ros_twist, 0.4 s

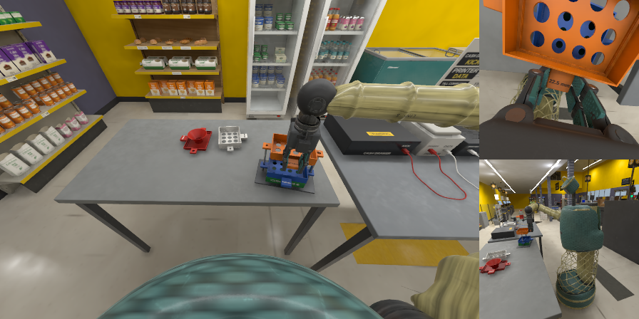R 509 -189 168, 0 1 -100, -23 -97 0, 39. Base. Head -1 45. Camera 132 -2 567, 71 -1 -71, -1 -100 0

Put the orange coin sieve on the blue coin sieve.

twist: {linear: {x: 0.000, y: -0.001, z: -0.015}, angular: {x: 0.00, y: 0.00, z: 0.00}}
gripper: {position: 0.030}
cmd_vel: {linear: {x: 0.000, y: 0.000}, angular: {z: 0.000}}
head: {pan: 0.00, tilt: 0.00}
